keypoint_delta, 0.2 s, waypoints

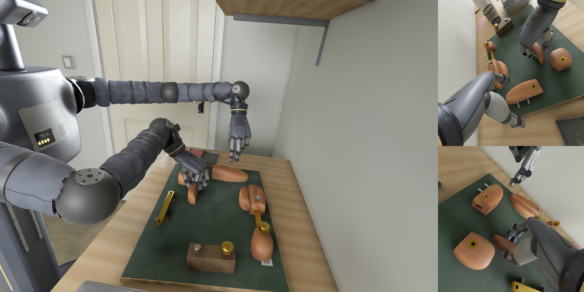R -49 422 602, 1 100 -2, 100 -1 -8, 21, tips 16 27 124, 24 62 125, 7 63 125, -10 43 56, -22 42 51. L 78 340 728, -2 98 21, -9 -21 97, 90, tips 15 6 124, 23 -100 126, 6 -99 125, -10 -40 66, -21 -39 60. Base. Camera 461, 3 41 91, 100 -8 0

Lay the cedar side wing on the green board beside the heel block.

R499502499516500500486500502t502518495i499492498m499492497r500500500l501499501 L501530484519506488494497495t500500500i500500499m500500500l500500500 B500500500
